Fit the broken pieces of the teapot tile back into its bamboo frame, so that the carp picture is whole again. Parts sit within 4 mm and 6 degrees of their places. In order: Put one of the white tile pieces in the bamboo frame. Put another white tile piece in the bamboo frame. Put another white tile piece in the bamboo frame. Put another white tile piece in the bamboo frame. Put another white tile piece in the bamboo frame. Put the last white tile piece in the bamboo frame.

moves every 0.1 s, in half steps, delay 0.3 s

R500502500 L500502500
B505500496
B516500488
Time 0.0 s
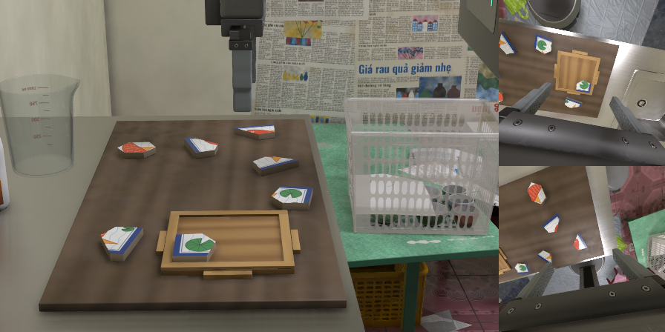C521 R497572609500600500505500600110e544475648 L498572492500600500495500400110e552490464

B526500481
L489506505 B526500481
B516500488
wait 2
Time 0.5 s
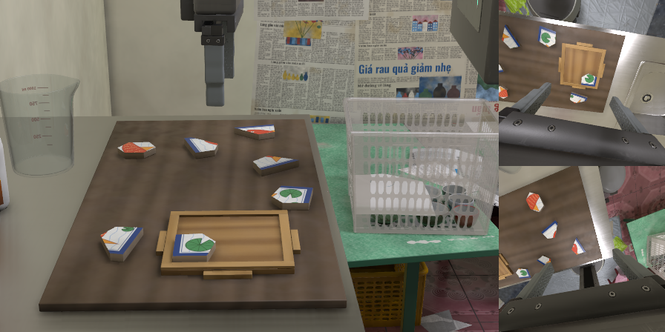C521 R491572614500600500509500600110e540475651 L488572497500600500491500400110e542490466

hold
R515494498
hold
hold
hold
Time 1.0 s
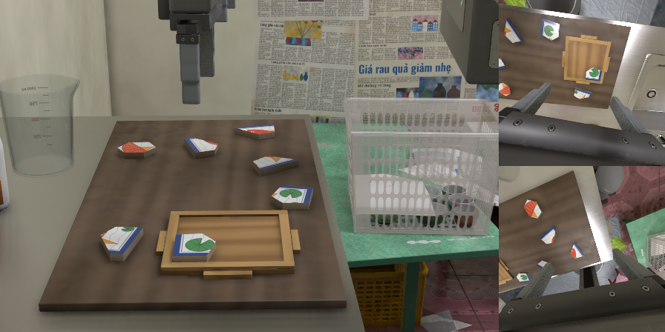C521 R490571616500600500510500600110e538475654 L485571499499600500490500401110e536490468

hold
hold
hold
hold
L494504499
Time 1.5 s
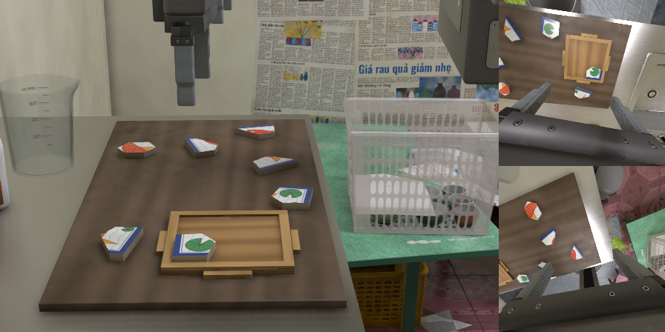C521 R488573616500600500510500600110e537475653 L483572499500600500490500400110e536490469

L497502492
L504496483501502502500
L509490477500502504500
L510490470500502504500e527490483
L508490464500504504500e532490480
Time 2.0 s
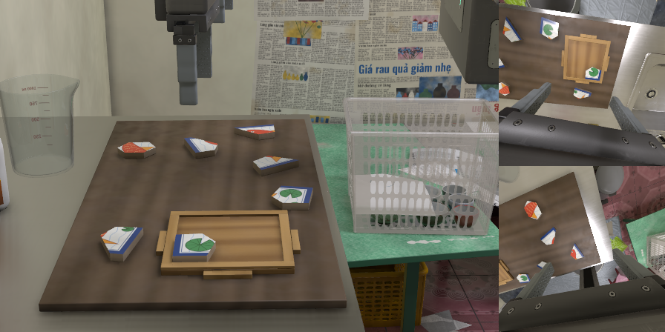C521 R488573616500600500510500600110e537475653 L483572498500600500490500401110e536490468

L509490459503506505500e537492477
L513488454503506505500e545494470
L518488451503506508500e548496467
L522488448503506508500e553500464
L525492446505508508500e556504462
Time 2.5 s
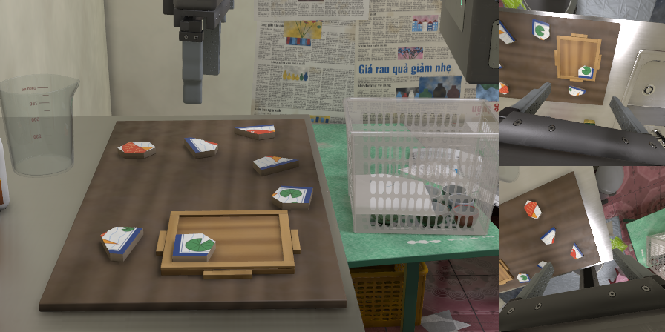C521 R489572616500600500510500600110e537475653 L485569489496600502486501401110e543489463

L525496446505510508500e560508460
L528502447508512509500e563516458
L531508452508514509500e563522458
L533512458509516511500e563530458
L531518464512518511500e562536459
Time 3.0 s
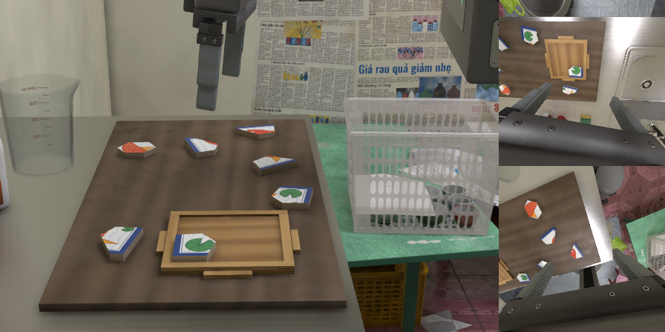C521 R489572616500600500510500600110e537475653 L491566476488599507479504402110e557490453

L532526473513520513500e560546460
L529532482513524513500e554554461
L523538495514528515500e546562464
L517542508515530516500e536568468
L511546521516532518500e531572471
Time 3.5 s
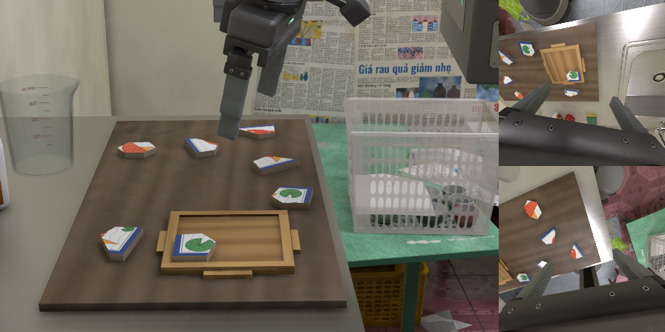C521 R489572616500600500510500600110e537475653 L500570466480596520462511408110e573499442

L506548532516532518500e520576476
L499548543518532517500e506582480
L492548555520530516500e493586485
L486546563522526512500e479586492
L478546570523520507500e466584495
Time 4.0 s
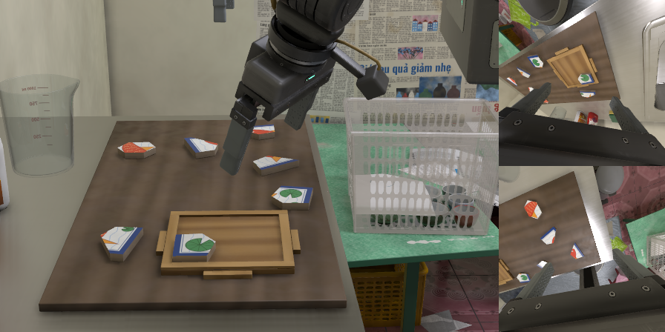C521 R489572616500600500510500600110e537475653 L503581470474588540437516424110e582518434

L473542576523516502500e455580504
L469540581522512498500e445572511
L466532588520512494500e432564519
L466526592516512492500e423552525
L465520595511514491500e414538533
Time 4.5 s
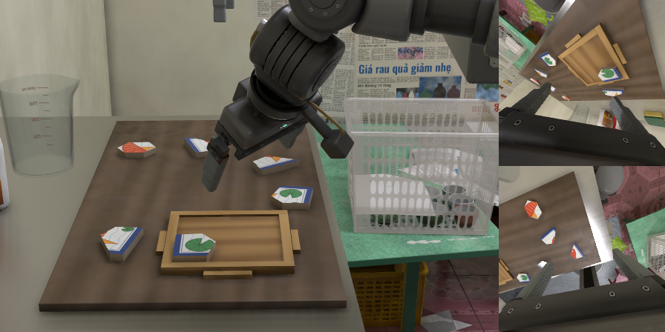C521 R489572616500600500510500600110e537475653 L498592488478576561422524442110e576540432

L465512595507516493500e409518536
L467506594503518493500e408502541
L471500589498518494500e406492545
L472494584494518494500e413478550
L475490577491518496500e417470552
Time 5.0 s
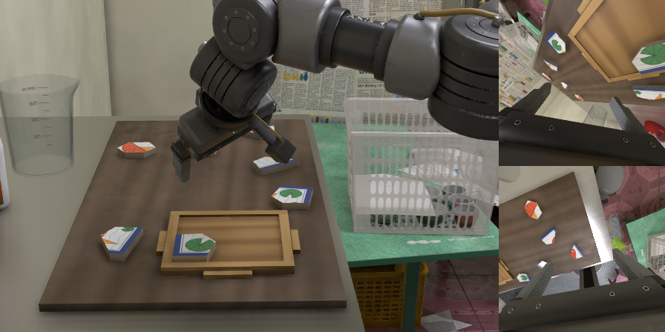C521 R489572616500600500510500600110e537475653 L489597512492570571417535456110e555552439

L477486569486518500500e421458555
L478484559481516500500e430444558
L479482549479514501500e436440557
L480484539478512502500e446434553
L482486528474510504500e456428554
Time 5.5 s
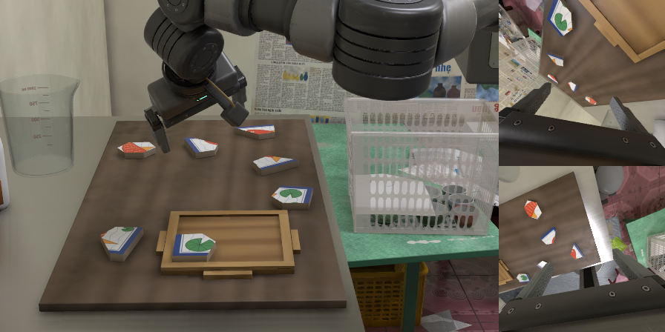C521 R489572616500600500510500600110e537475653 L482595532505575566412535467110e533546452

L482488516472508504500e461428555
L485492507468506506500e467430556
L486494497467506507500e475428554
L487498487465504505500e481430552
L487498480467502504500e484440550
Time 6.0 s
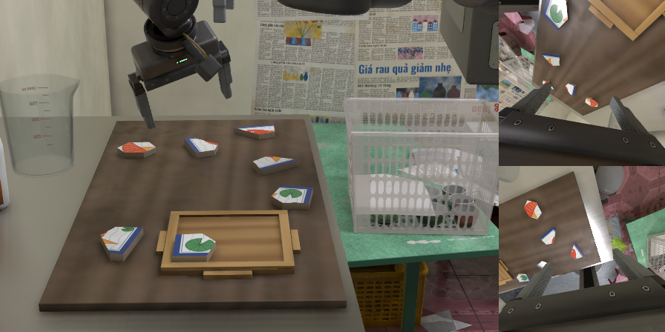C521 R489572616500600500510500600110e537475653 L477591540509588547409526469110e520529466

R500502500 L488498474468500506500e491448541
L489496471471500506500e495454536
L491496470474500507500e497458533
L493496474477500505500e499464529
L494496475482500505500e499470524
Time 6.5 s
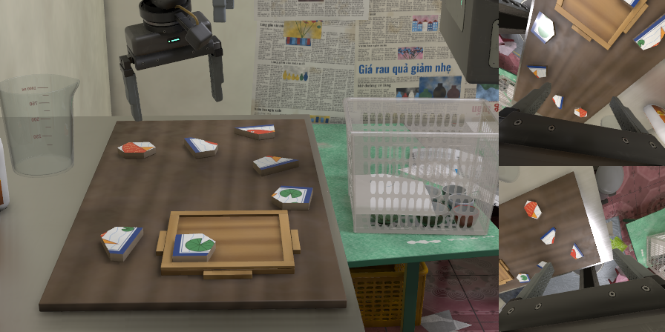C521 R489572616500600500510500600110e537475653 L473589535505598519407511465110e515513479

L495496482486500504500e500478519
L496496486488500503500e501482513
L499500491e500488512
L498500494e500492504
L499500498498500501500
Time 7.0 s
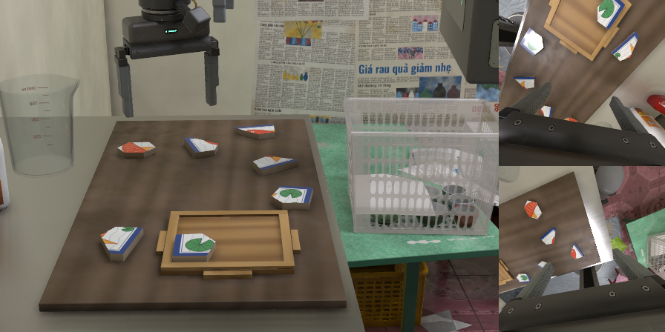C521 R489572616500600500510500600110e537475653 L471588529501600503407501464110e514505486

hold
hold
hold
hold
hold
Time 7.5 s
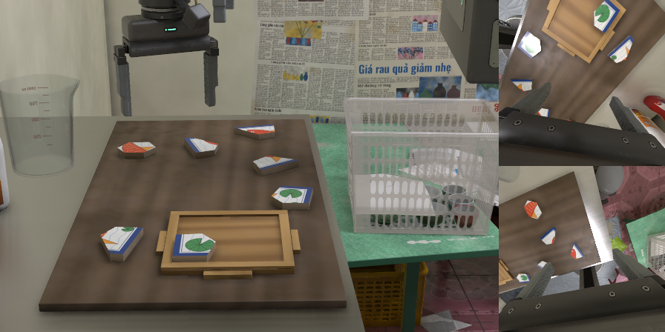C521 R489572616500600500510500600110e537475653 L471588528500600500407500464110e514504487

L501504502
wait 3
R500498500 L501502513500500500460e500490512
R500490500 L505502530502500499460e499482524
R501480502 L508500558502500499460e491482541
R501472502 L513502584500502500465
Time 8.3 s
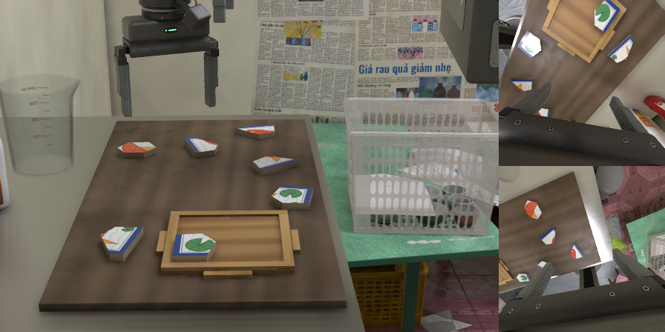C521 R489572616500600500510500600110e537475653 L471588528500600500407500464110e514504487

R501464502e524476490 L516512604
R501458502e529472486 L515528611500502500500
R500454500e529474489 L516548615500502500500
R500456500e525478491 L517568613
R500456500e527478490 L517582613500502500500
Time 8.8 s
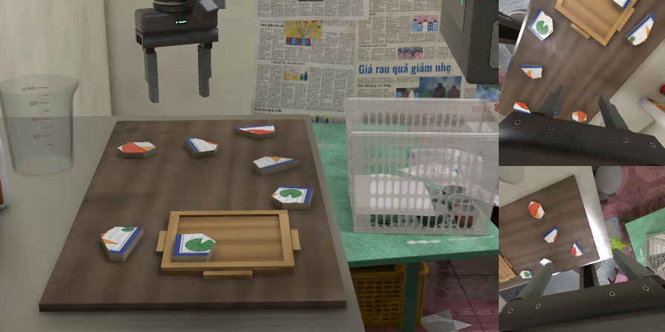C521 R489565616500600500510500600110e540472653 L474589547500600500406500465066e511502499

R500456500e526478488 L514588609502504499500
R500456500e526480488 L514580593
R501460502e524484490 L511566574e487554562
R502466499e520486490 L508544550
R501472497 L505528530501500502500
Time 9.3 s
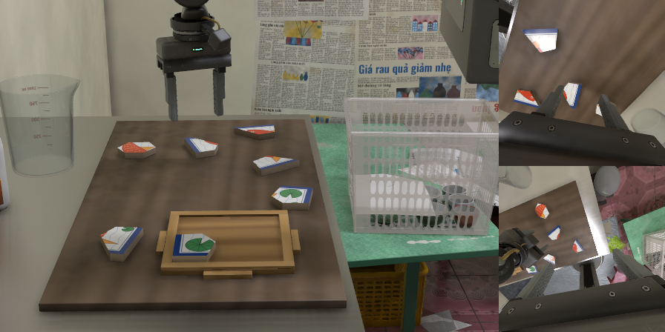C521 R489553616500600500510500600110e547466650 L478608576501600500406501467066e502513523

R501480497 L501512513
R502488499 L500506504
hold
hold
hold
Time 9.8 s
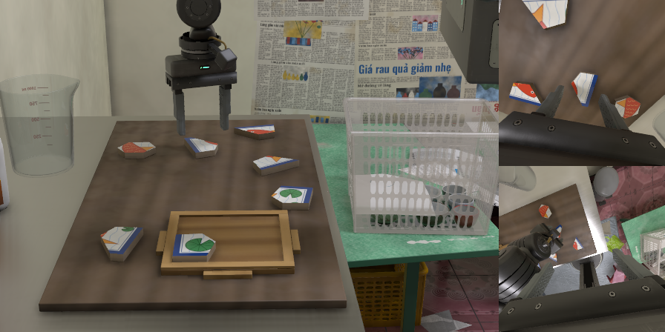C521 R489545616500600500510500600110e551463648 L479616586500600500405500467066e501522534

hold
R500502500
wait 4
R500504500
hold
hold
hold
L501510497500502500500
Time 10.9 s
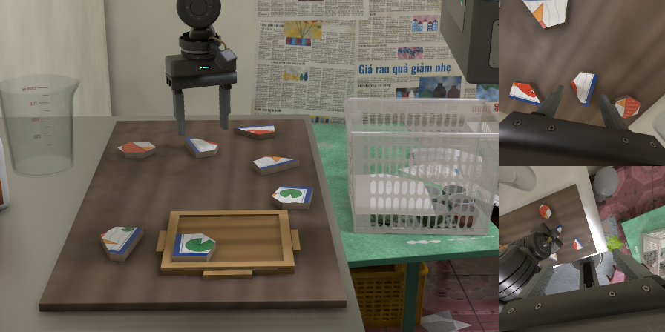C521 R489545616500600500510500600110e552463648 L479616586500600500405500467066e501522534

L502518496
L503526493
L503528493
L502526496
L502520499
L500514500
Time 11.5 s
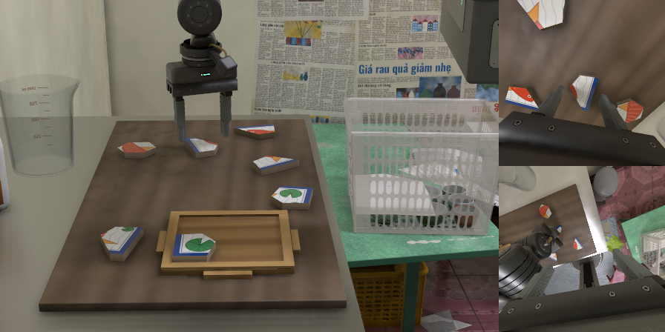C521 R489545616500600500510500600110e552463648 L480619585500600500405500468066e500524533

hold
hold
L500502500500500500460
L500502500500500500460
L501502502500500500460
L503502501500500500460
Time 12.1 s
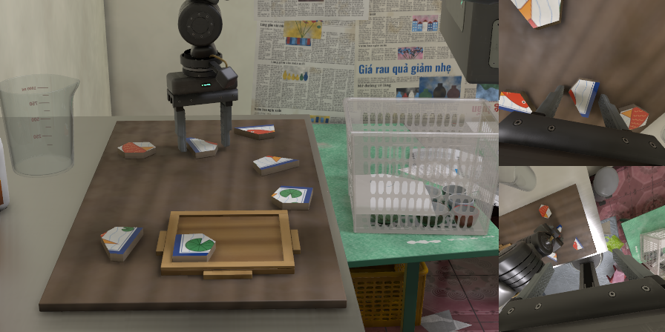C521 R489545616500600500510500600110e552463648 L480623584500600500405500468066e500527533

L500502500500500500490
L500502500500500500490
L500502500500500500490
hold
hold
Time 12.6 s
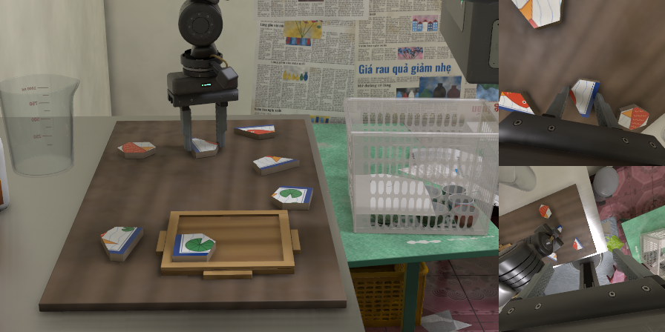C521 R489545616500600500510500600110e552463648 L480623585500600500405501468047e500527533

hold
L501486497
L501472490
L500462469500504500500
L503462444500506500500
L501474412500510500500
L502490387500512500500e511476398
L501500374500514500500e517480392
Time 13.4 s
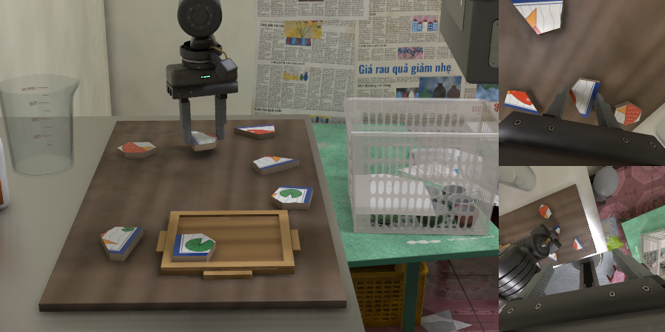C521 R489545617500600500510500600110e552463648 L480618582500600500405501469047e500523530

L503502373500512500500e523484391
L503500373500514500500
L504502375499514498500
L504504375497514499500
L503506373498512501500e543496407
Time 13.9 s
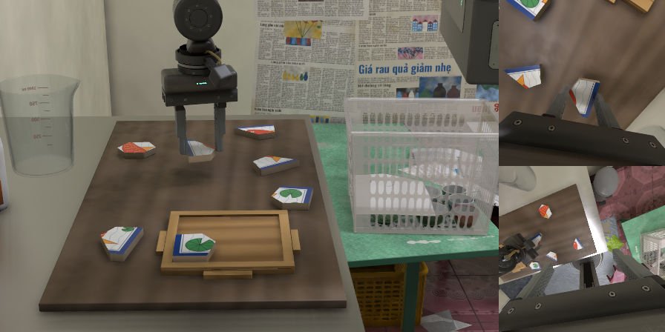C521 R489545616500600500510500600110e552463648 L480614554500600501402500479047e504518504

L502508376500512500500e547508406
L502508383500512500500e547518414
L502510397500512500500
L500508417498508501500
L501506445498506501500
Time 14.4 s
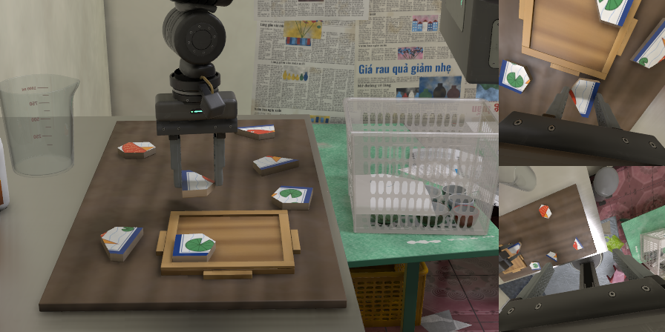C521 R489545616500600500510500600110e552463648 L481615522500600500400500491047e514518479

L500502467
L500502486
hold
hold
hold
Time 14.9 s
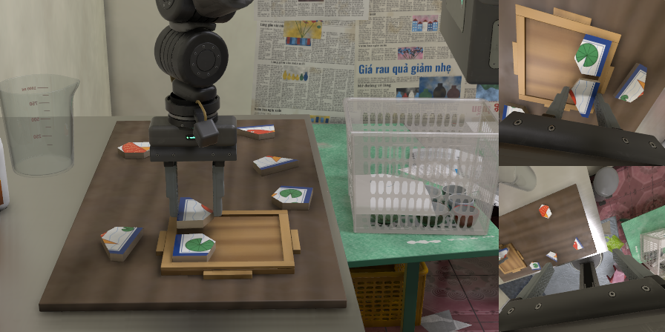C521 R489545616500600500510500600110e552463648 L481617504500600500400500498047e522521466

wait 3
L500502500
L497504499
L497508499
L500510500
L500512500
L500514500
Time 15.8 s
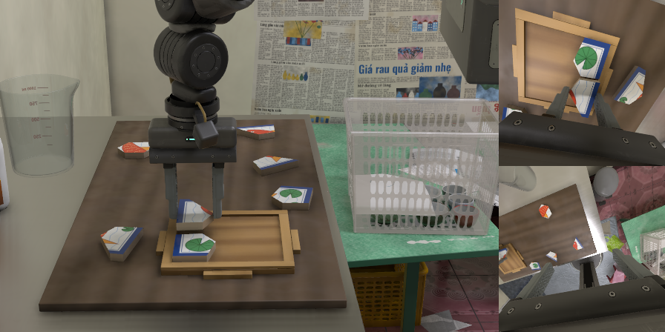C521 R489545616500600500510500600110e552463648 L481617502500600500400500498047e522521466

L500514500
L500512500
L500508500
L501506502500500500510
L501504502500500500507
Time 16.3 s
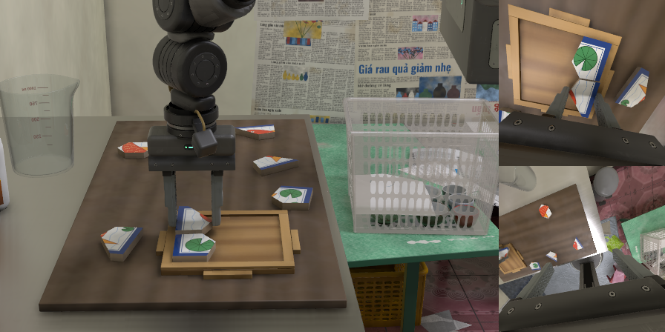C521 R489545616500600500510500600110e552463648 L481620502500600500400500498047e521523466

hold
hold
hold
hold
L502486506500502500500
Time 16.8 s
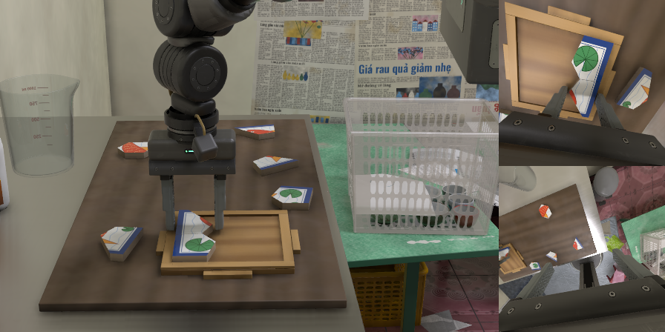C521 R489545616500600500510500600110e552463648 L481621502500600500400500498054e521524466

L505472516500506500508
L511466540500512500500
L517470565500520500500
L521480593500530500500e469474552
L524494610499536498500e458480569
L529502617499538498500e455488578
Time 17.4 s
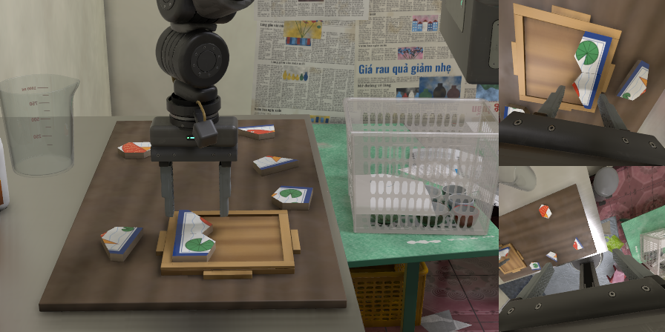C521 R489545616500600500510500600110e552463648 L482616506500600500400500502062e521521467

L529502617502538499500e459490581
L529502617502538499500e462490586
L529502617500536500500e463492592
L530502618500538500500e466496600
L529502617500538500500e472492603
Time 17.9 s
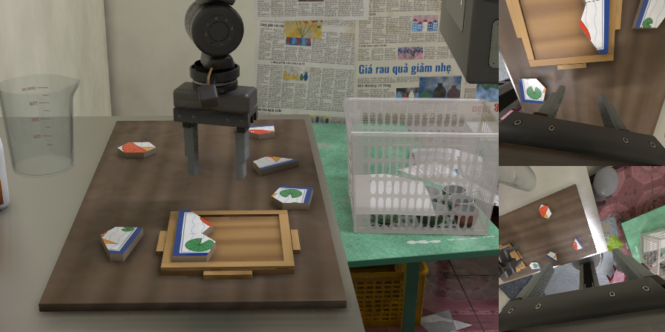C521 R489545616500600500510500600110e552463648 L488614533500600500405500532062e511517484

L528502619502538499500e479494605
L527502618502536499500e485496607
L528504615500536500500e490498608
L528506615501538502500e498500613
L529508614503538501500
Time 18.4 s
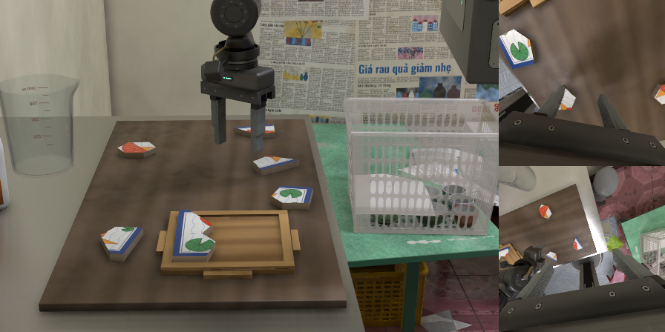C521 R489545616500600500510500600110e552463648 L495614563500600499422501562062e503516510

L529510609502534499500
L525510596500530500500
L519510578500524500500
L511506552501516502500
L508504531501510502500
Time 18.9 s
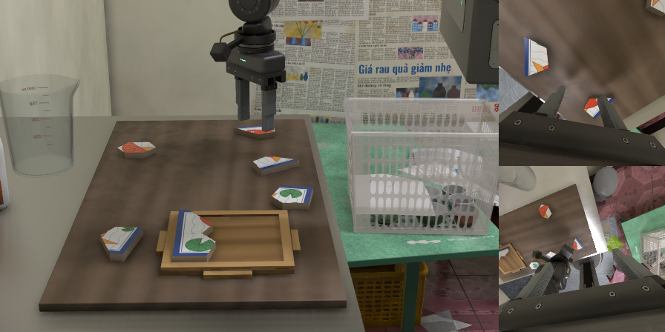C521 R489545616500600500510500600110e552463648 L503615593501600500446500584062e502517539

L503502512
L499502503502502499500
hold
L500502500500500500500
hold
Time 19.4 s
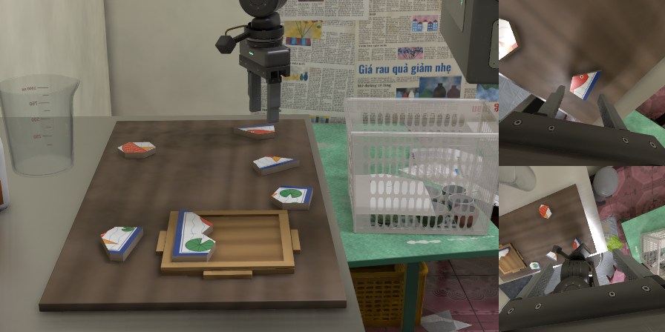C521 R489545616500600500510500600110e552463648 L506616606500600500458500591062e505518551

hold
hold
hold
L499510498
L501518497
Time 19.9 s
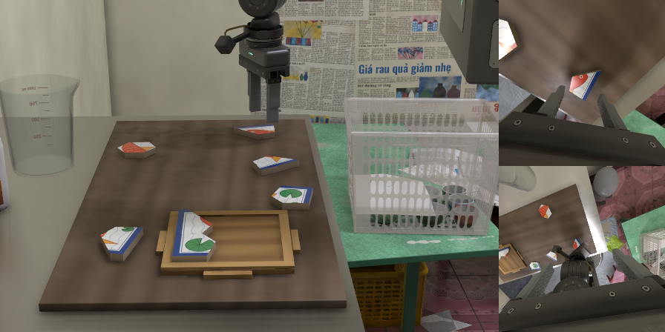C521 R489545616500600500510500600110e552463648 L506616606500600500458500591062e505519551

L501526497
L501530497
L502526499
L500520500e500504504
L500512500
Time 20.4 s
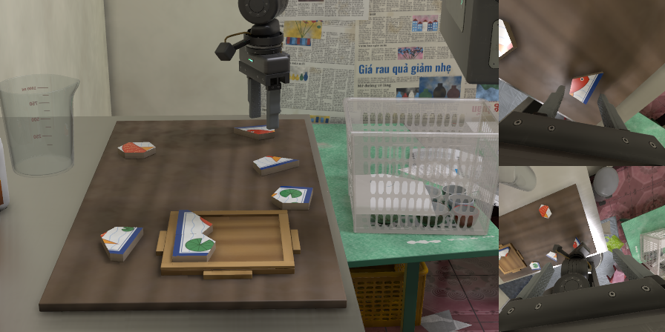C521 R489545616500600500510500600110e552463648 L506619605500600500458500591062e504521551

L500506500
hold
L500502500500502500460
L500502500500502500460
L500502500500500500460
hold
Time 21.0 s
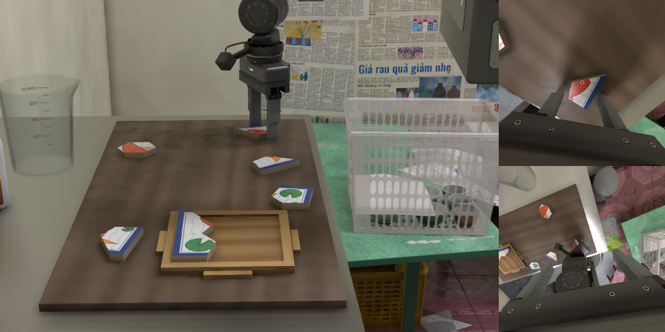C521 R489545616500600500510500600110e552463648 L506623605500600500458500591062e504523552

L500502500500500500460
L500502500500500500490
L500502500500500500490
L500502500500500500490
hold
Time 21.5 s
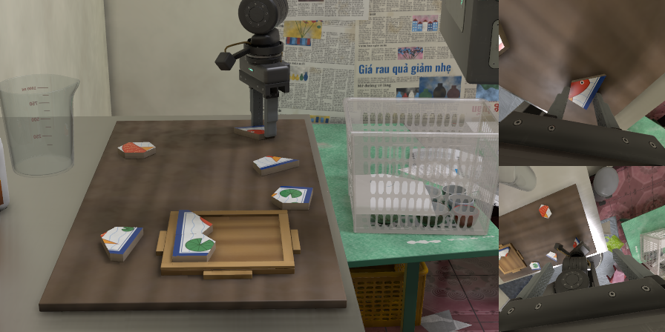C521 R489545616500600500510500600110e552463648 L506623605500600500459500591045e504523552

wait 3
L501488497
L499472491
L495460470500502500500
L492462442500504500500
L487474409500506500500
L482490386500508500500
L481500372499508498500e496480384
L482502370499508498500
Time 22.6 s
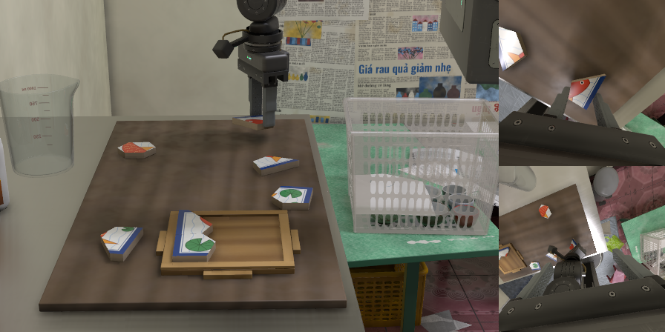C521 R489545617500600500510500600110e552463648 L505616599500600500460500592045e503517545

L481502372500508500500
L482502374500508500500
L482502370500508500500e526492384
L480502371500508500500
L481504372498508501500
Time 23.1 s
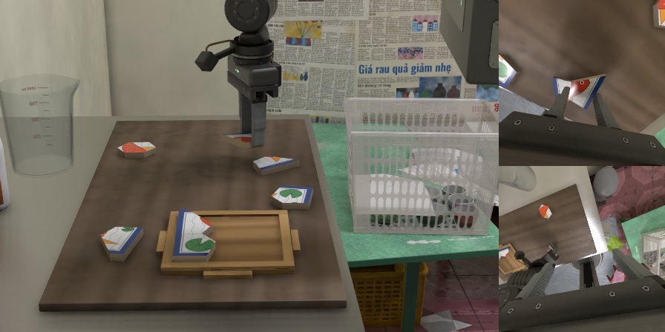C521 R489545616500600500510500600110e552463648 L500614568500600500466500594045e503514515

L483506371498510501500e544520382
L483506376500508500500e550524388
L483508379499508498500e551522401
L484508396498508501500e547524421
L487508416498506501500e538526440
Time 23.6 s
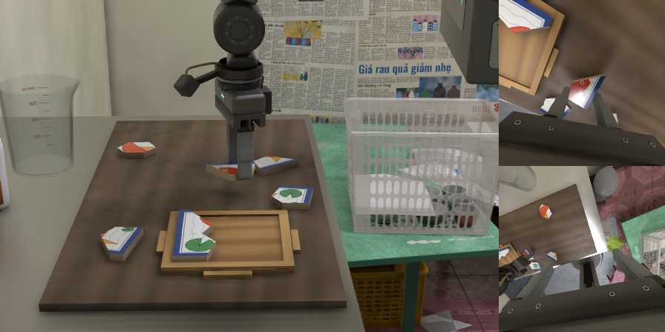C521 R489545616500600500510500600110e552463648 L495615535500600500474500597045e511515485

L491506444
L494504468
L498504485
L500502496
L500502500500502500500
